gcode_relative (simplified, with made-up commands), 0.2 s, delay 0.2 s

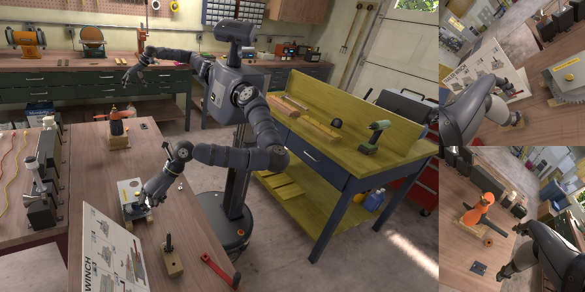R 446 -440 293, -1 0 -100, 100 -1 -1, 96, tips 15 -12 123, 21 106 124, 4 106 125, -13 107 122, -28 104 102. L 548 415 177, 0 1 -100, -98 -19 0, 43, tips 15 -18 124, 24 -76 125, 7 -75 126, -10 -41 62, -22 -40 57. Base. Camera 678 1021 821, -43 -73 -54, -89 45 11

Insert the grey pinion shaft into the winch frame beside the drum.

T2 G91 G1 X-7.8 Y30.6 Z-7.8 A-0.1 B0.0 C-4.0 S42.8
T2 M100 (ring) 0.0 -0.2 1.0
T2 M100 (little) 0.7 0.1 1.4
